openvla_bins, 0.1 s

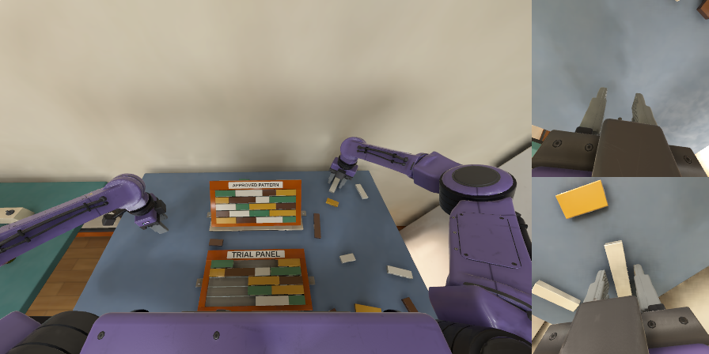R 317 24 804, 0 62 79, -85 -42 33, 40. L -365 165 625, 0 62 78, 37 73 -58, 40. Base. Head 0 52. Camera 665, 0 -62 -78

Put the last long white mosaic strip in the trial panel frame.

128 128 128 128 128 128 24 128 128 128 128 128 128 109 128 128 128 128 128
